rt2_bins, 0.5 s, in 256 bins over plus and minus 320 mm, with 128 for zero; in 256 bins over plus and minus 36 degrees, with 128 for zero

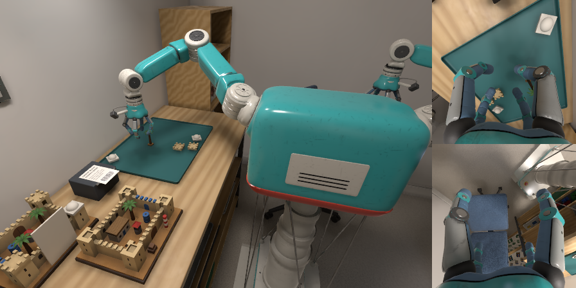R 345 -240 260, 0 0 -100, 0 100 0, 126, tips 0 -73 123, 72 0 123, 0 72 123, -72 0 123. L 45 670 156, -1 1 -100, -32 95 2, 50, tips 0 32 123, 32 0 123, 0 -32 123, -31 0 123. Base. Camera -661 158 632, 81 22 -54, 27 -96 1

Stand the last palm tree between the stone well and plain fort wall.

0 128 128 128 128 128 128 0 128 128 128 128 128 128 128 128 128 128 128 128 173 144 113 127 128 105 154 128 128 128 128 128 128 128 128 128 128 128 128 128 128 128
